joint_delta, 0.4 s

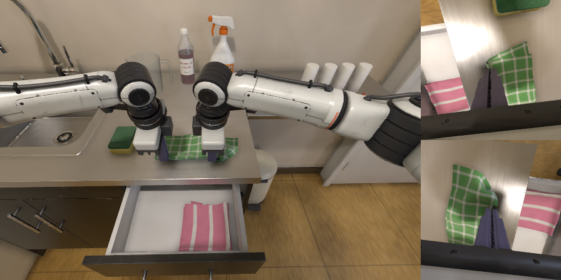R joints 81 12 -84 86 71 -90 -17, 506 -4 936, 18 0 -98, -98 0 -18, 2. L joints 88 34 -93 99 78 -82 -23, 507 134 937, 18 0 -98, 98 0 18, 3. Torso joints 399. Base. Head 0 46. Camera 150 0 1369, 70 0 -72, 0 -100 0

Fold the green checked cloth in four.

R498501499504499500503501 L498503500505501499502501 B500500500 E500500
